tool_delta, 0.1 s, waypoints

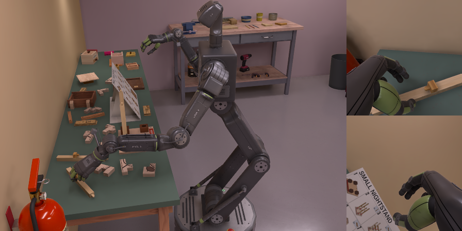R -183 561 2033, -68 73 1, -62 -57 -53, 35, tips 15 22 124, 24 72 125, 7 72 125, -10 40 66, -21 39 60. L -433 884 1212, -32 88 35, 76 1 65, 42, tips 15 -18 124, 23 -75 126, 6 -75 125, -10 -40 66, -22 -39 60. Base. Camera 952, -1 44 90, 100 3 0

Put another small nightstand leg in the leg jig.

R500500500500500500500t500500500m500500500l500500500 L494500516500500500499t500500500i500500500m500500500r500499500l500500500 B500501500
